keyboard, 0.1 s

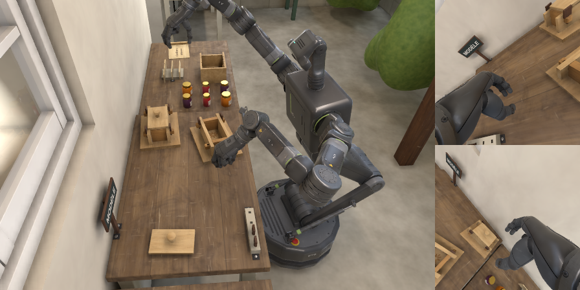R -161 613 1248, 0 100 -1, -92 0 -39, 69, tips 15 5 125, 24 89 126, 6 89 125, -10 40 66, -21 39 59. L 20 907 857, 0 100 0, 98 0 22, 25, tips 15 -27 124, 24 -67 126, 7 -67 125, -10 -40 66, -21 -39 59. Base. Camera 1035, -1 69 72, 100 1 0

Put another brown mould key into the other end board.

L> d9 f3 s22 e1
